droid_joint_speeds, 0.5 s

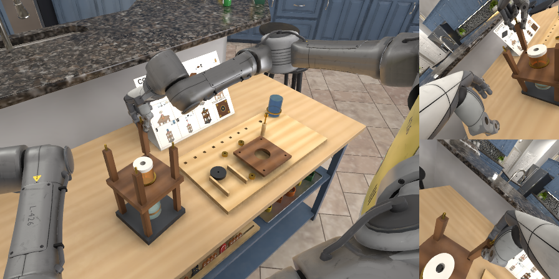R joints 71 28 -71 94 38 -86 86, 718 7 304, -1 0 -100, 99 -11 -1, 5, tips 16 34 134, 17 62 135, 7 48 67, -12 46 60. L joints 47 55 -44 93 70 -58 0, 726 287 262, 0 0 -100, -77 63 0, 60, tips 12 -13 134, 26 -89 135, 7 -89 135, -11 -44 71. Torso joints 863. Base. Camera 186 463 836, 42 -64 -65, -83 -56 2

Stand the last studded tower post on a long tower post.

[0.00, 0.00, -0.03, -0.01, -0.01, 0.02, 0.02, 1.00, 0.000, 0.000, 0.000, 0.000, 0.000, 0.000, 0.000, 0.000, 0.000, 0.000, 0.000, 0.000, 0.00, 0.00, 0.00, 0.00, 0.00, 0.00, 0.00, 0.42, 0.000, 0.000, 0.000, 0.000, 0.000, 0.000, 0.000, 0.000, 0.000, 0.000, 0.000, 0.000, 0.000, 0.000, 0.000, 0.000]
